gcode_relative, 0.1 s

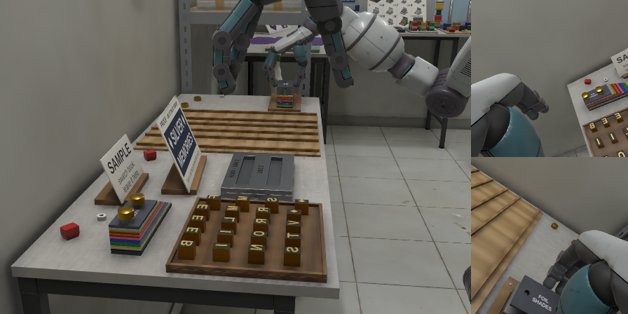R 635 -511 87, 2 1 -100, 100 1 2, 45, tips 21 24 153, 30 88 155, 6 90 154. L 580 468 291, 0 0 -100, -98 -20 0, 119, tips 22 14 152, 30 -130 154, 6 -130 154. Base. Camera 545 1114 415, 14 -93 -34, -99 -15 0

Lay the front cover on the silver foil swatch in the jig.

T1 G91 G1 X0.0 Y0.0 Z-3.3 A0.0 B0.0 C0.0 S30.0
